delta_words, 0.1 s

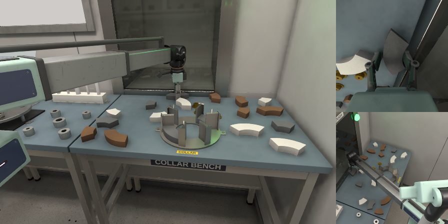R 37 395 987, 0 100 2, -6 -2 100, 56. Base. Camera 1174, -2 45 89, 100 4 0

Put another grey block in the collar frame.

R right 1 tipnear 1 close 23
